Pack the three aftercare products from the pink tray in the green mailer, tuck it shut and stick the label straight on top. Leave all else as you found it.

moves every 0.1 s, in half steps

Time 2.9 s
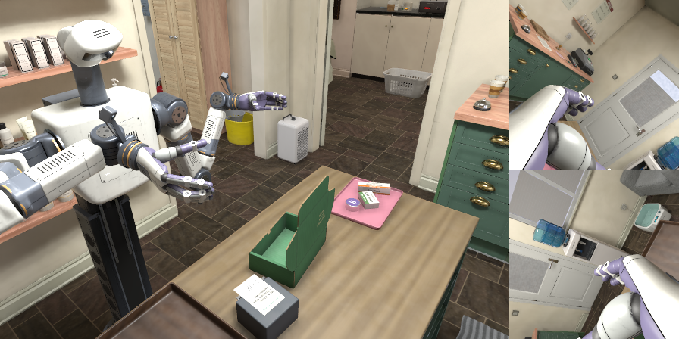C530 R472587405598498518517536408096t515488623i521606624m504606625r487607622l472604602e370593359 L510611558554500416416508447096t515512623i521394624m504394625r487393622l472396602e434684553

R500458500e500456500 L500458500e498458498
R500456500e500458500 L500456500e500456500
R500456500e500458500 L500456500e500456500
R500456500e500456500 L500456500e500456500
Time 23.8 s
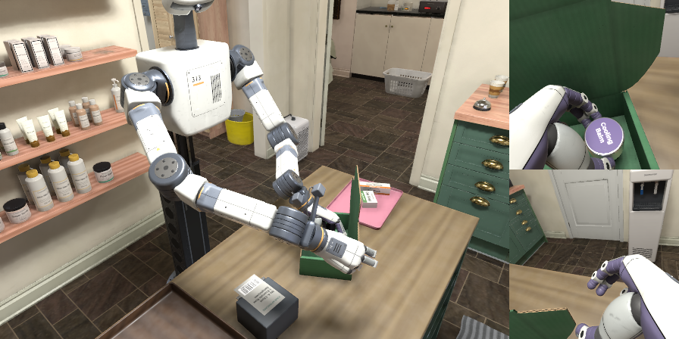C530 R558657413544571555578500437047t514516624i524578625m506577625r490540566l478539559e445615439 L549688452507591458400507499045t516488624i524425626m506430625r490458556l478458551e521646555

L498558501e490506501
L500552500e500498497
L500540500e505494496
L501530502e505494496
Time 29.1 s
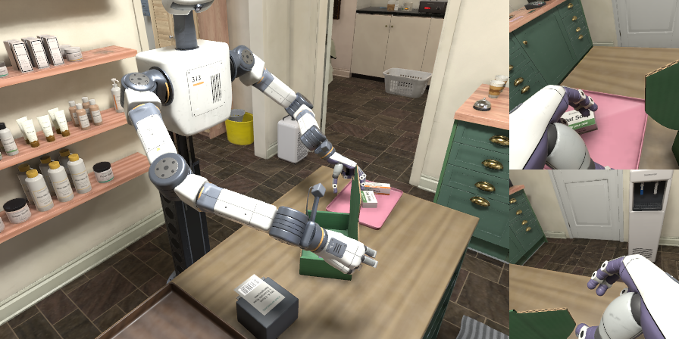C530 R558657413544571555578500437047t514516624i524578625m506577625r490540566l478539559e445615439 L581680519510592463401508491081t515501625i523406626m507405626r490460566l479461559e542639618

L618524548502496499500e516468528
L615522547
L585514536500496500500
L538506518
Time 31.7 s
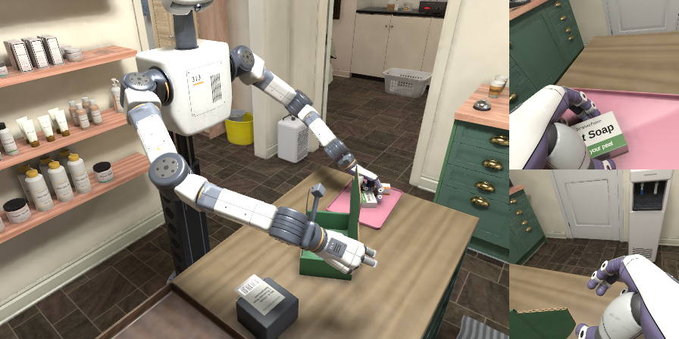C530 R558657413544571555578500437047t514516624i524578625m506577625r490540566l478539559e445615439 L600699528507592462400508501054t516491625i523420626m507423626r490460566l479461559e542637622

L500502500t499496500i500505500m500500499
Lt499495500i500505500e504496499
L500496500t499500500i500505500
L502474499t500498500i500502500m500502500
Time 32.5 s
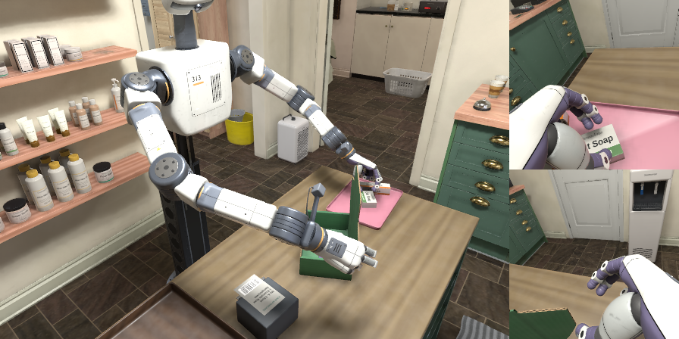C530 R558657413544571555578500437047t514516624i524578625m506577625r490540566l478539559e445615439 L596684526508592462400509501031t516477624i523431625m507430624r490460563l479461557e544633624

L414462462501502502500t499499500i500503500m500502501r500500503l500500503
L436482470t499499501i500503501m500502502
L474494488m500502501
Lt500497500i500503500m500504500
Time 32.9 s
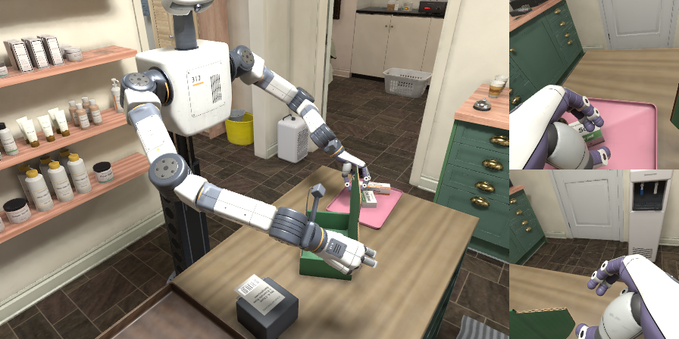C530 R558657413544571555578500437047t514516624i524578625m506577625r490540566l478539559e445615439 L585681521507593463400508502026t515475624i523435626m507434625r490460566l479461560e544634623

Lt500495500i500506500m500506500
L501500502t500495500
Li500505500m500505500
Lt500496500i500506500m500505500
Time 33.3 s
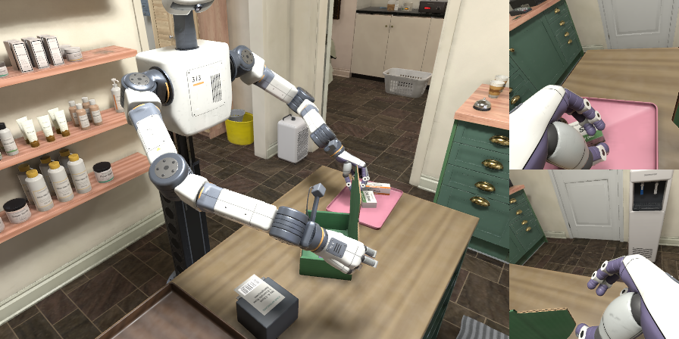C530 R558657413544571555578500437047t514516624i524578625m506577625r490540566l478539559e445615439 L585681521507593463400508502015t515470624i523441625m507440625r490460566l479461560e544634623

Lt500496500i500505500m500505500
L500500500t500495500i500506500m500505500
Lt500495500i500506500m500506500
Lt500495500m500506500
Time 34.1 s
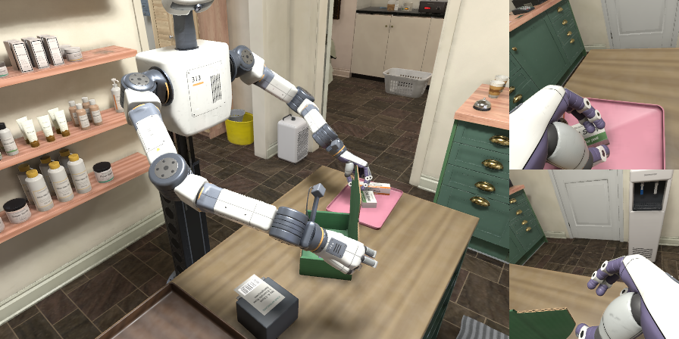C530 R558657413544571555578500437047t514516624i524578625m506577625r490540566l478539559e445615439 L589681523507593463400508499033t515478625i525431626m507429626r490460566l479461560e544634623

L546510530500492500500t500529500i500468500m500472500
L546510530500490500500i499481499m500482499
L544510528500490500500t500507499
L534508522
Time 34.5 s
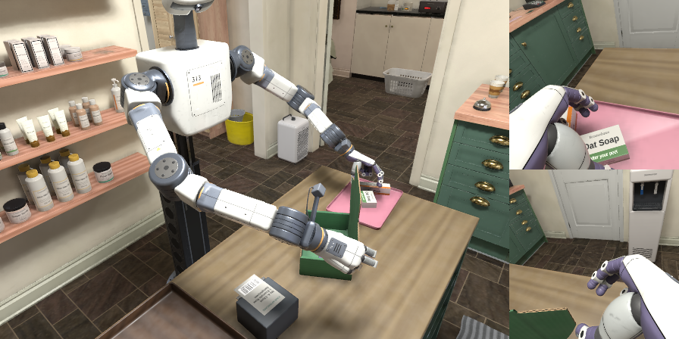C530 R558657413544571555578500437047t514516624i524578625m506577625r490540566l478539559e445615439 L598684529510593463401508493080t515501625i524406626m507406625r490460566l479461560e544633625

hold
L503500503499498498500
hold
L499500498500500500500
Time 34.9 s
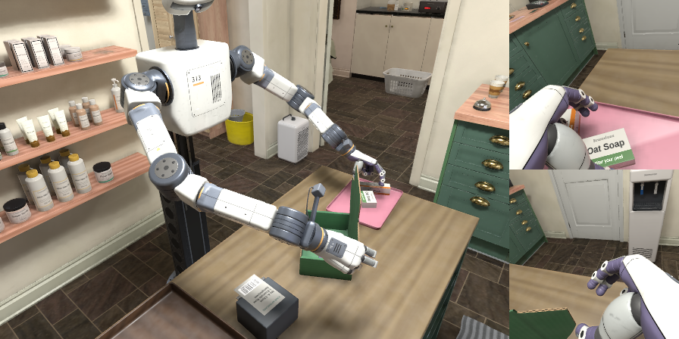C530 R558657413544571555578500437047t514516624i524578625m506577625r490540566l478539559e445615439 L599684530511592463401508492081t515501624i524406626m507406625r490460566l479461560e544632626

hold
hold
L503526497508508501500t500494500i500504500m500505500
L505550496516516500500e507502484
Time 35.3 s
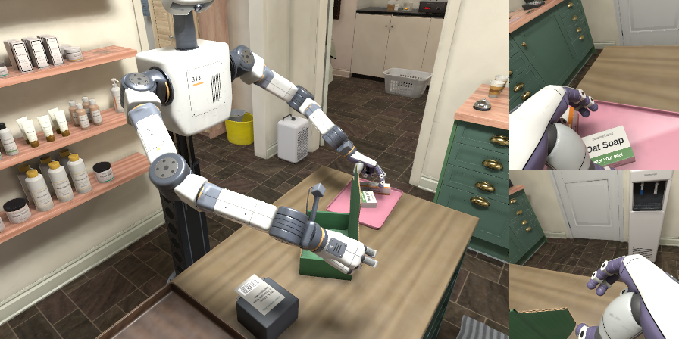C530 R558657413544571555578500437047t514516624i524578625m506577625r490540566l478539559e445615439 L599687530509594466400508496076t515499624i524407626m507408625r490460566l479461560e544633625

L505558496513516500500t500494500i500504500m500505500
L504548499507510499500t500494500i500504500m500505500
L502542499t500494500i500504500m500505500
L500536500t500495500i500505500m500505500
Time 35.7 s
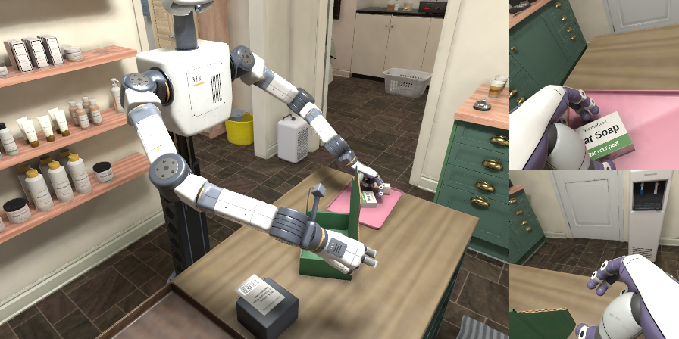C530 R558657413544571555578500437047t514516624i524578625m506577625r490540566l478539559e445616439 L600697529507595470400508503063t515491624i524412626m507414625r490460566l479461560e544634622

L498522501t500495500i500505500m500505500
Lt500495500i500505500m500505500
Li500505500m500505500
Lt500496500i500505500m500505500
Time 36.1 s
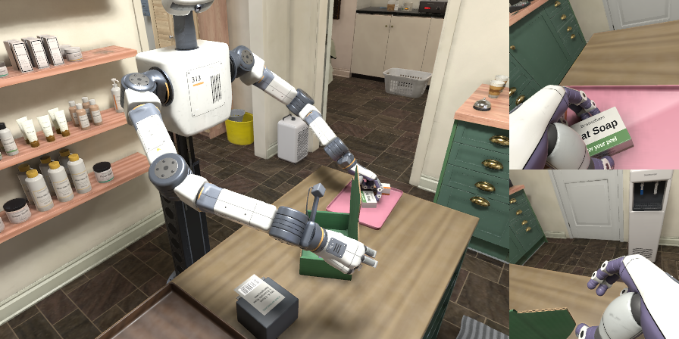C530 R558657413544571555578500437047t514516624i524578625m506577625r490540566l478539559e445616439 L600699530507595470400508503052t515487624i524419626m507420625r490460566l479461560e543636621

Lt500496500i500505500m500505500
Li500505500m499500500
Lt500501500i500505500m500499500
Lt500497500i499501500m500502500r500500499l500500499
Lt500491499i499503499m500505499r500500497l500500498
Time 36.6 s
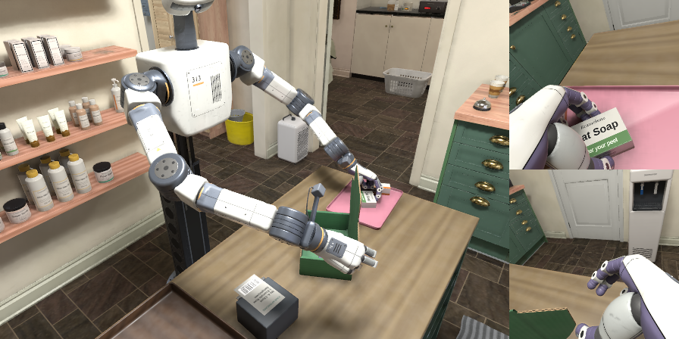C530 R558657413544571555578500437047t514516624i524578625m506577625r490540566l478539559e445616439 L600699530507595470400508503051t515487624i524422626m506421625r490460566l479461560e543636621

Lt500485498i499505499m500507498l501500497
Lr500500497
L502496499i500507500m500507499r500500497l501499497
L502472499r500500497
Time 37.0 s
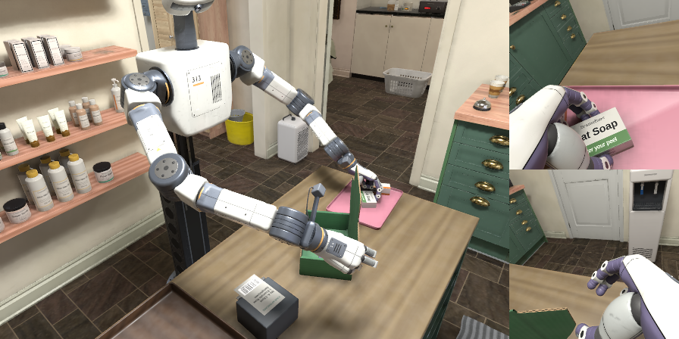C530 R558657413544571555578500437047t514516624i524578625m506577625r490540566l478539559e445616439 L600698530507595470400508503048t515485624i524422626m507422625r490460562l479461556e544636621

L499446498i500507499r500500497l500500498
L488426495t501487499r500500497l500500498
L469426487e512478508
L439440473i499506499r500499497l500499498e507492496
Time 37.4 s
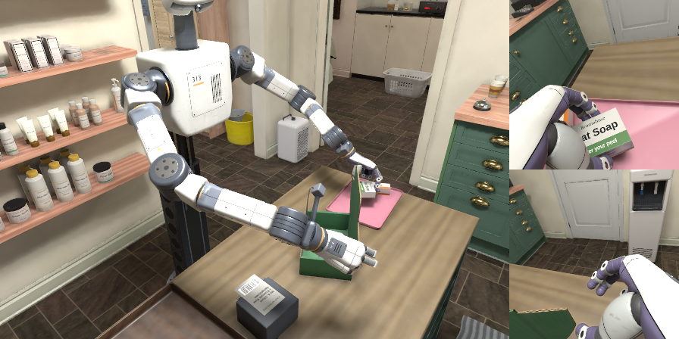C530 R558657413544571555578500437047t514516624i524578625m506577625r490540566l478539559e445616439 L596684528507595470400508503048t515485624i524423625m507423625r491460559l479460554e545632623

L414458460e499510483
L398472452500502500500e493524472
L395476449t502486498r499499499l500499498e488530463
L392478449500502500500e486534455
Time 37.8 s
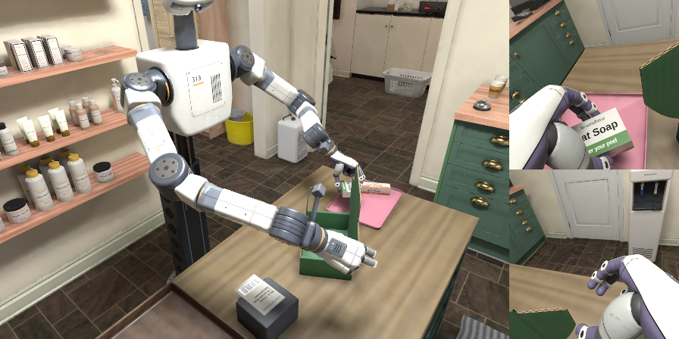C530 R558657413544571555578500437047t514516624i524578625m506577625r490540566l478539559e445616439 L575679518507595470400509503048t515485624i524423625m507423625r490459557l479459552e544636619

L396478446e485536445
L404482434501502502500r500499499e485538426
L416486421501504502500e483536410
L435492403e481530396
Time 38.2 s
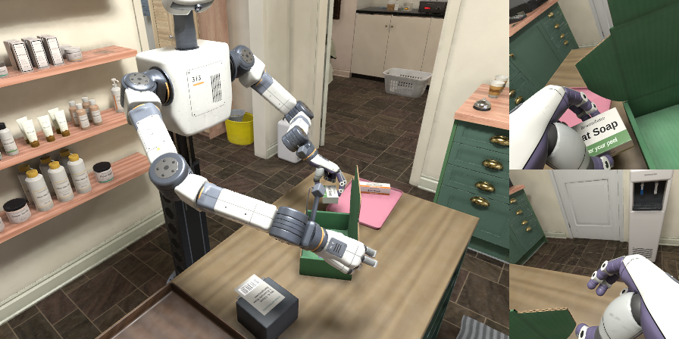C530 R558657413544571555578500437047t514516624i524578625m506577625r490540566l478539559e445616439 L557675504506595470400508505048t515485624i524423625m507423625r490458556l478459551e541643604

L454498392500502500500e482520388
L473504387500502500500e482510388
L485506382e479502387
L492506381e477492389
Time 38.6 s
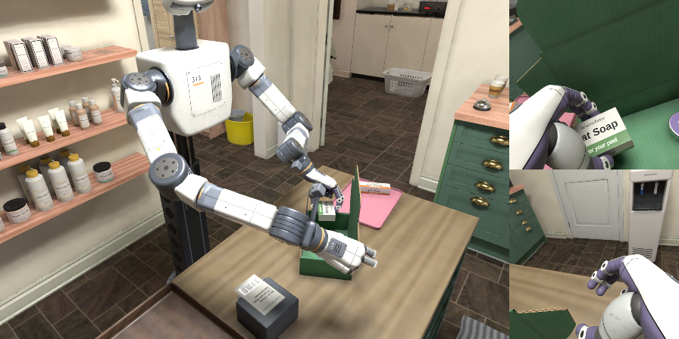C530 R558657413544571555578500437047t514516624i524578625m506577625r490540566l478539559e445615439 L552677481506595470401508506048t515485624i524423625m507423625r490458556l478459551e537646581

L494506390500502500500
L497504427
hold
L503498500497500500500
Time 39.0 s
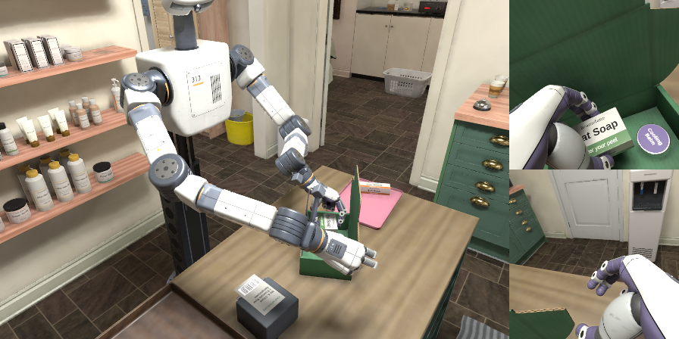C530 R558657413544571555578500437047t514516624i524578625m506577625r490540566l478539559e445615439 L551677468506596471401508507048t515485624i524423625m507423625r490458556l478459551e533644567

hold
hold
hold
L497526500
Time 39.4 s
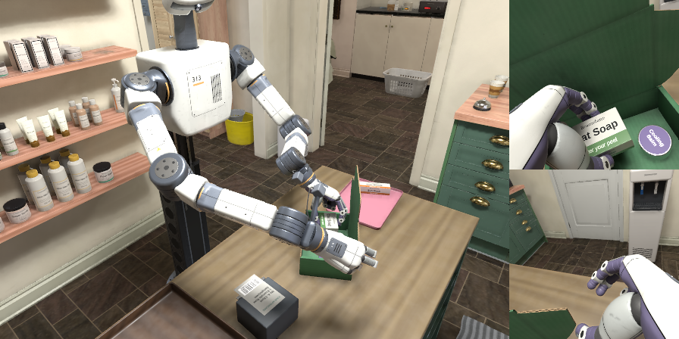C530 R558657413544571555578500437047t514516624i524578625m506577625r490540566l478539559e445615439 L551678469506595470401508507048t515485624i524423625m507423625r490458556l478459551e534644568

L496550501500498500500
L496564501
L498560501
L498560501e488510502
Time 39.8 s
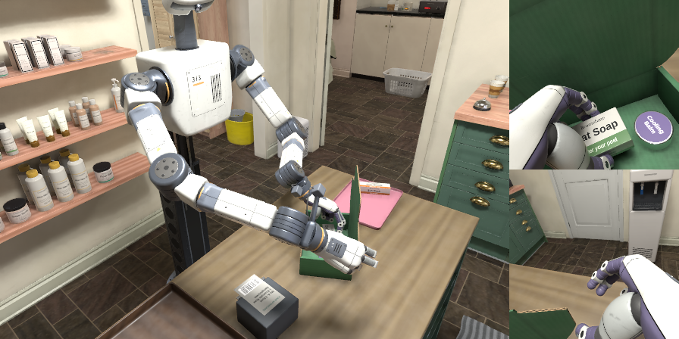C530 R558657413544571555578500437047t514516624i524578625m506577625r490540566l478539559e445615439 L551690469506595470401508506048t515485624i524423625m507423625r490458556l478459551e530647568

L500554500e492506499
L500542500
L500530500
L498514501
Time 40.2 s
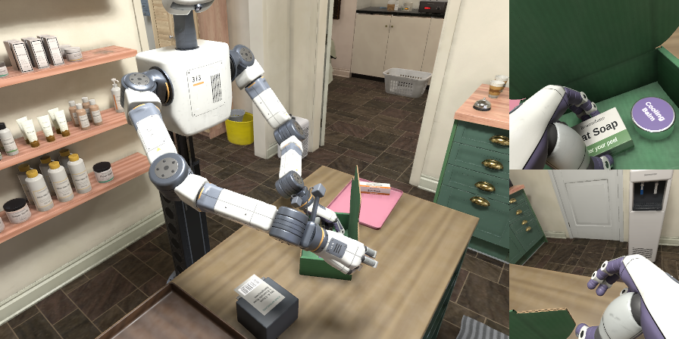C530 R558657413544571555578500437047t514516624i524578625m506577625r490540566l478539559e445615439 L551699469506595470401508506048t515485624i524423625m507423625r490458556l478459551e528648568

hold
hold
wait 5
Lt500493499i500503500m500503499
L500500500t500501500i500501500m500501500
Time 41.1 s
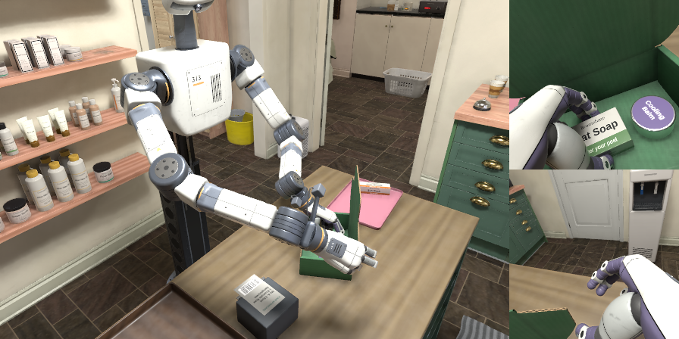C530 R558657413544571555578500437047t514516624i524578625m506577625r490540566l478539559e445615439 L551699469506595470401508506048t515485624i524423625m507423625r490458556l478459551e528649568

Lt500502500i500498500m500498500
Lt500504500i500496500m500496500
Lt500509500i500489500m500489500r500501502l500501501
L500494500r500503503l500502505
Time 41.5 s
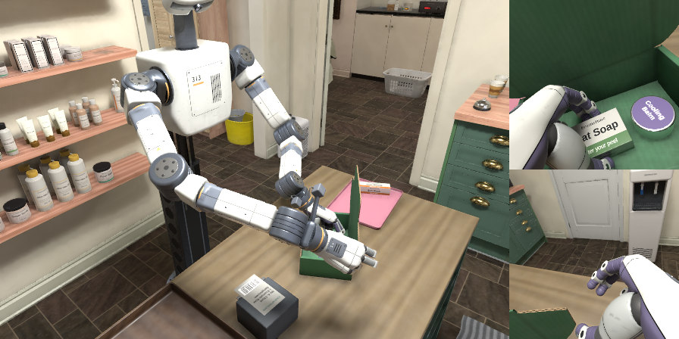C530 R558657413544571555578500437047t514516624i524578625m506577625r490540566l478539559e445615439 L551699469506595470401508506057t515490625i524418626m507418626r490458556l478459551e528649568

L498462501t500505500i500494500r500501506
L497426503m500498500r500501504
L496406508t500499500r500500503e527482504
L498408523r500500502l501500502e530482511
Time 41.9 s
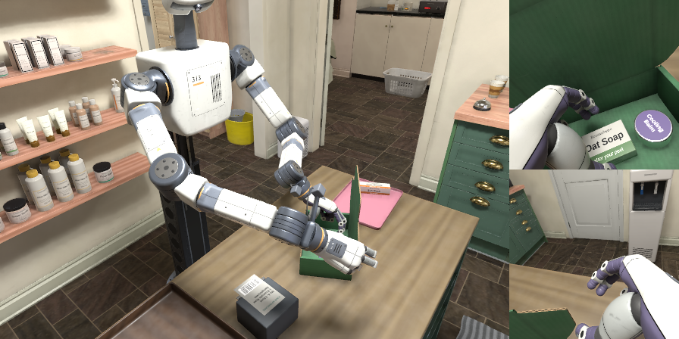C530 R558657413544571555578500437047t514516624i524578625m506577625r490540566l478539559e445615439 L550686469506595470401508506069t515495624i524412626m507412626r490460562l478461556e531647569

L502432561500492500500r500500502e527494542
L504460598500484500500r500500502e520508571
L509480623500476500500r500500502l500500502e513514588
L513488628502470499500r500500502e506514589
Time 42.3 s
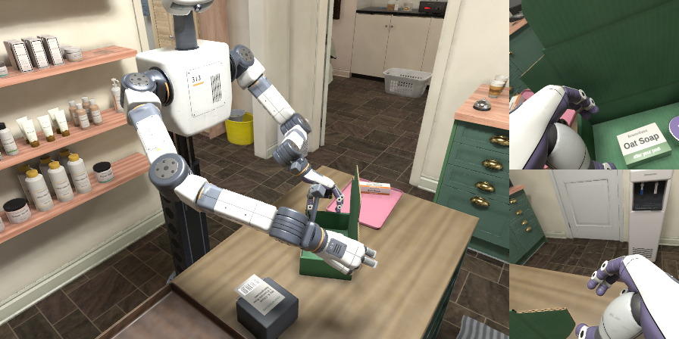C530 R558657413544571555578500437047t514516624i524578625m506577625r490540566l478539559e445616439 L551676486509595470400508497068t515494625i524412626m507412626r490460564l479461558e535647581

L525494627502462499500r500500502l500500502e501510582
L543500620500458497500e502506577
L567508608500452497500e503500563
L585514593500450497500e505496543
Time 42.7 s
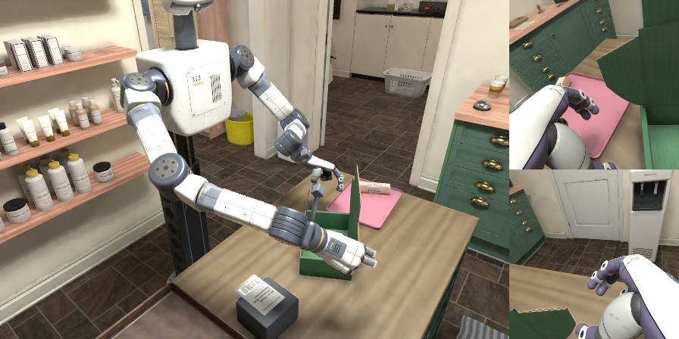C530 R558657413544571555578500437047t514516624i524578625m506577625r490540566l478539559e445616439 L559675511518595474405510469068t515494625i524412626m507412626r490460566l479461560e536648597

L601516580500446497500e505494525
L608518574500442497500e506496508
L607518569500438497500e506496492
L608518567502436496500e508494478
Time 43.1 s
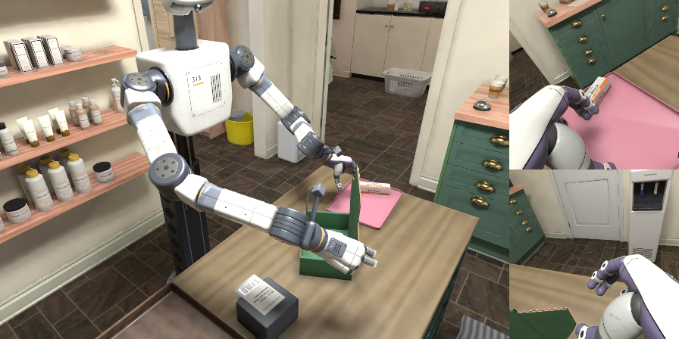C530 R558657413544571555578500437047t514516624i524578625m506577625r490540566l478539559e445616439 L581679527529594483425511434068t515494625i524412626m507412626r490460566l479461560e537647600

L606516565502434496500e510490465
L606516565502430496500e514486454
L606516565499428496500e519480442
L601516562499430496500e523472434
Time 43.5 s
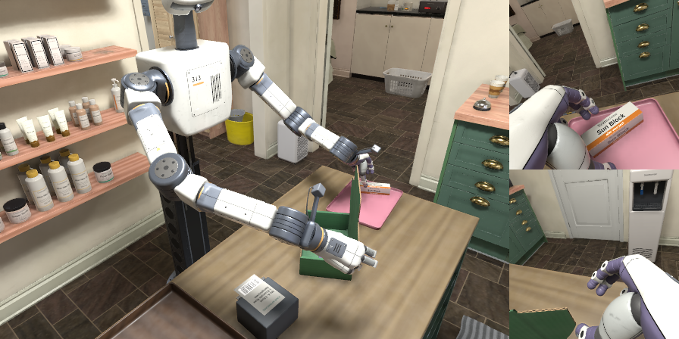C530 R558657413544571555578500437047t514516624i524578625m506577625r490540566l478539559e445616439 L603682541535594499465512407068t515494625i524412626m507412626r490460566l479461560e540645591

L565510540500454497500
hold
hold
hold
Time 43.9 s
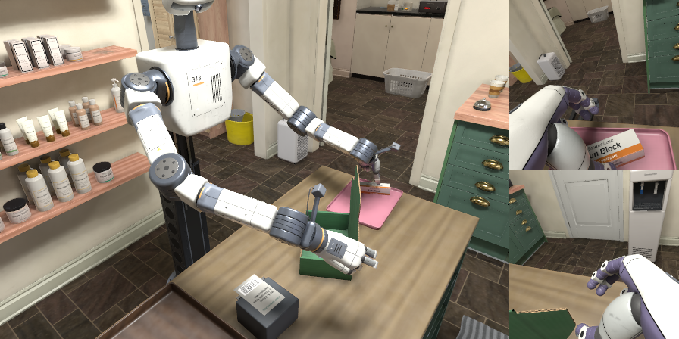C530 R558657413544571555578500437047t514516624i524578625m506577625r490540566l478539559e445615439 L611683546536593507485513402068t515494625i524412626m507411626r490460566l479461560e542642585

hold
L497528500502500499500t500496500i500505500m500505500
L494552499
L493558501t500496500m500505500
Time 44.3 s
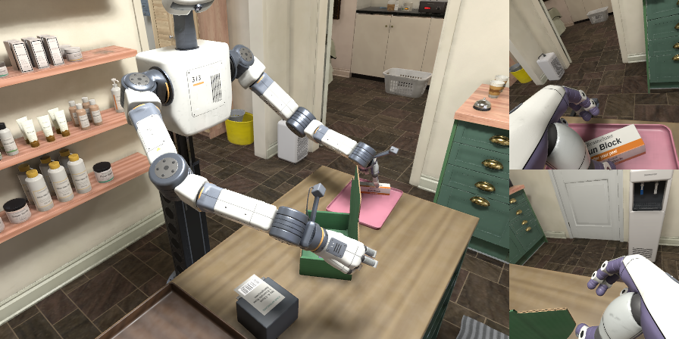C530 R558657413544571555578500437047t514516624i524578625m506577625r490540566l478539559e445616439 L611688546536593507485514402062t515492625i524415626m507415626r490460566l479461560e541643584

L497548500t500496500i500505500m500505500
L497542500t500496500i500505500m500505500
L497536500500498500500t500496500i500505500m500506500
L500524500t500496500i500505500m500506500
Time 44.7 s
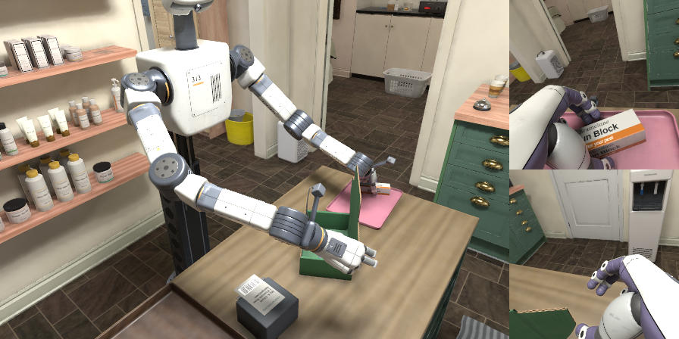C530 R558657413544571555578500437047t514516624i524578625m506577625r490540566l478539559e445615439 L610697546536593507485514402052t515488625i524421626m507421626r490460566l479461560e538645582

Lt500496500i500505500m500506500
Lt500496500i500505500m500506500
Lt500496500i500506500m500506500
Lt499496500i500506500m500506500
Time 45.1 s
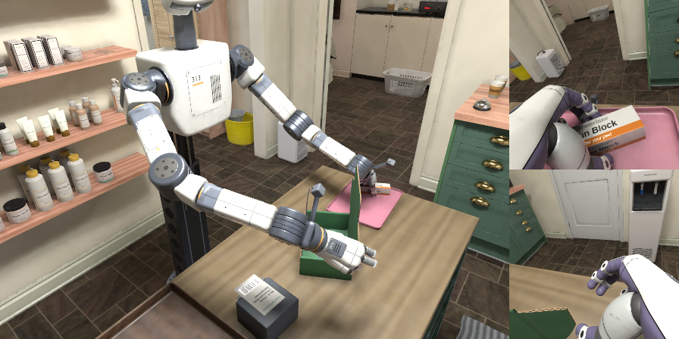C530 R558657413544571555578500437047t514516624i524578625m506577625r490540566l478539559e445615439 L610698546536593507486513402042t516484625i524427626m507428626r490460566l479461560e538645581

Lt499495500i500506500m500506500
Lt499495500i500506500m500506500
Lt500499500i500506500m500501500
Lt500498500i500501500m500502499
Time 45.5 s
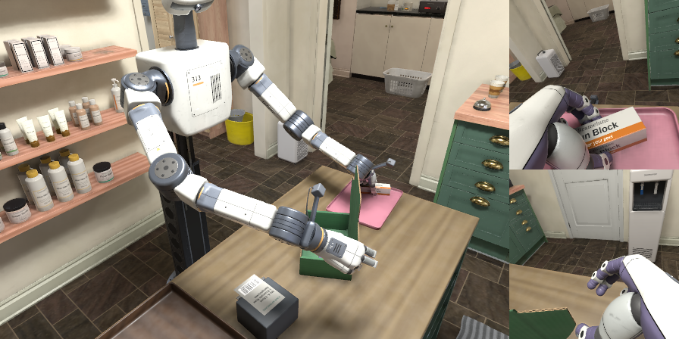C530 R558657413544571555578500437047t514516624i524578625m506577625r490540566l478539559e445616439 L610698546536593507486513402034t515482625i524433626m507433626r490460566l479461560e538645581

Lt500492499i499503499m500504498r500500499l500500499
Lt500487497i499504498m499507497r500500497l501500497
Lt500484497i499506498
Lt500486497r500500497
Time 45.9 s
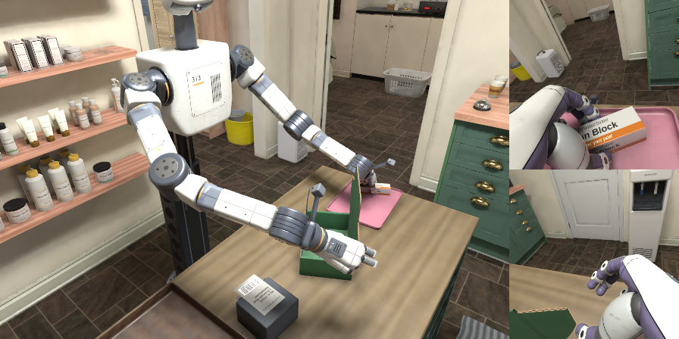C530 R558657413544571555578500437047t514516624i524578625m506577625r490540566l478539559e445616439 L610698546536593507486513402032t515480624i524433625m506433625r490460564l479461557e538645581

L499494498500502500500t500486498i499507499m500508498r500500497l501500497
L499470498500506500500
L497442500500512500500r500500497
L484426493500528500500t501485497r500500497l500500498e512498561
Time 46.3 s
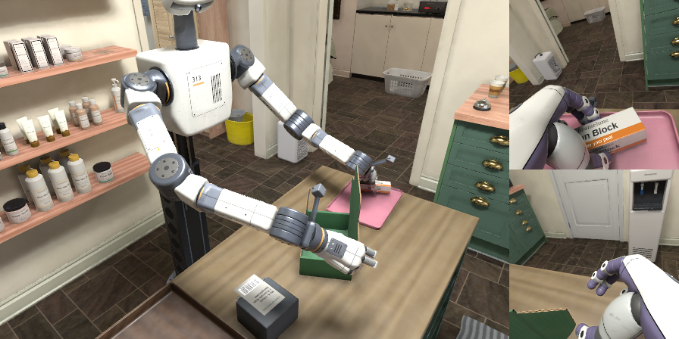C530 R558657413544571555578500437047t514516624i524578625m506577625r490540566l478539559e445616439 L610693546536593506482513403032t515481625i523434626m506434626r491460561l480461555e539645585

L462426485500546500500
L428444469500556500500
L402466457500556500500r499499498l500499498
L388480447500554500500e482514547
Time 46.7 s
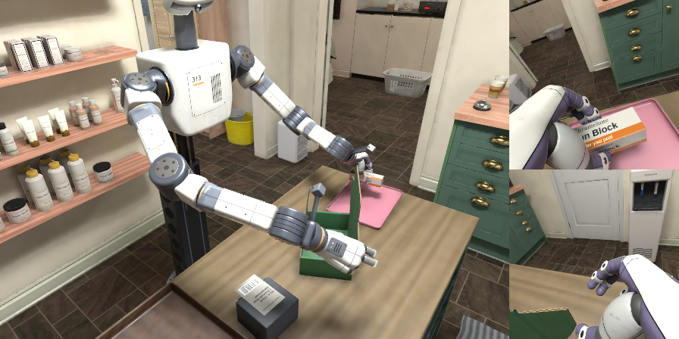C530 R558657413544571555578500437047t514516624i524578625m506577625r490540566l478539559e445616439 L597682540536593493449513415032t515481625i523434626m506434626r490460558l479461553e538647599

L389482444500554500500e485510536
L390484446500552500500e488508526
L390484446500550500500r500498499l500499499e486508514
L388484447500548500500e488508505
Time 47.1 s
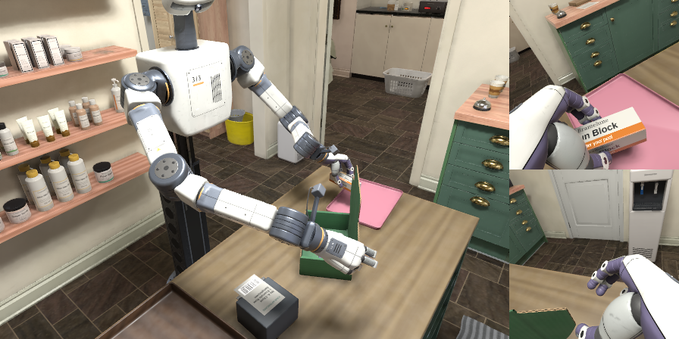C530 R558657413544571555578500437047t514516624i524578625m506577625r490540566l478539559e445615439 L574678529532593481422514439032t515481625i523434626m506434626r490459557l479460551e535649605

L390484443498546501500e489510493
L397486435498544501500e491512476
L406488422500542503500e491510458
L431492404500540500500e495506441
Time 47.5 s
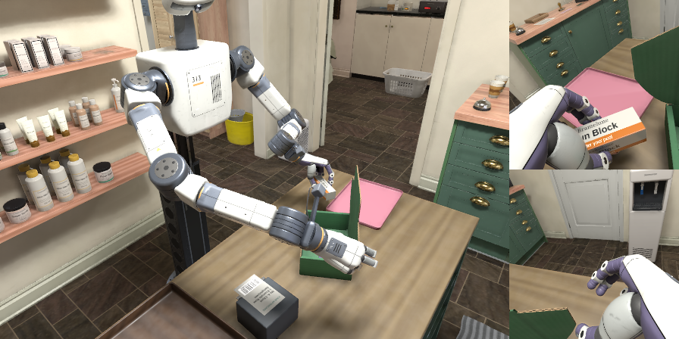C530 R558657413544571555578500437047t514516624i524578625m506577625r490540566l478539559e445616439 L553676515524593472407513466032t515481625i523434626m506434626r490458556l478459551e533651600

L455496389500538500500e498500429
L480502379500536500500e501494423
L497504378500534500500e506488422
L507506377498530501500e504482421
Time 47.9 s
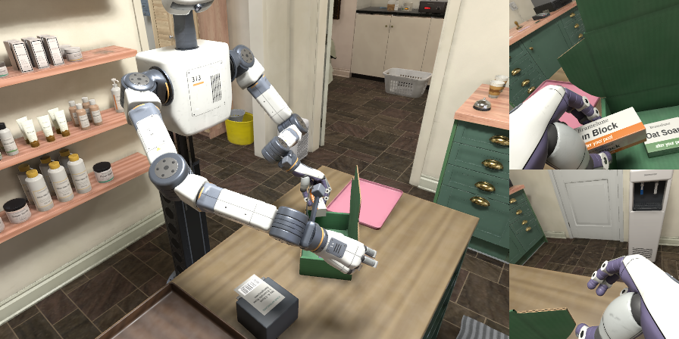C530 R558657413544571555578500437047t514516624i524578625m506577625r490540566l478539559e445615439 L546676492516593467401514491032t515481625i523434626m506434626r490458556l478459551e533650585

L510506375498526501500e501478416
L510506375498520501500e493476410
L509504383500516500500e488476411
L507502424e490482441
